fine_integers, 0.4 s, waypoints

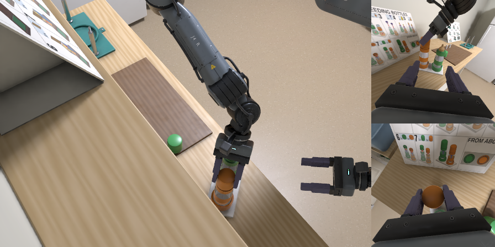R 501 -140 173, 56 13 -82, 23 -97 0, 49. L 378 42 180, 34 -92 -21, -94 -35 -1, 66. Base. Camera 977 -1 1197, -47 -27 -84, -50 86 1
50053,-13970,17346,-29119,-3336,-9186,4854,37839,4207,18028,16427,-11518,13344,6585,0,0,0

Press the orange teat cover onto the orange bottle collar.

49985,-13959,16932,-29131,-3338,-9201,4233,37855,4209,18044,16425,-11520,13347,6585,1,14,-5
